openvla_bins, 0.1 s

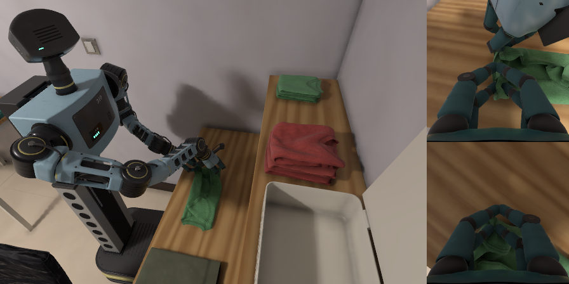R 31 123 1136, 48 50 72, 41 60 -69, 0, tips 19 -2 131, 19 7 132, -19 2 131, -19 -14 130. L -69 110 1153, 84 45 31, -9 68 -73, 0, tips 18 3 132, 19 -6 134, -19 -5 131, -19 13 130. Base. Camera 921, -5 -74 -67

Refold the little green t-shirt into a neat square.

127 128 124 130 127 127 0 128 128 128 128 128 128 128 128 128 128 128 128 127 127 124 128 128 128 0 128 128 128 128 128 128 128 128 128 128 128 128 128 128 128
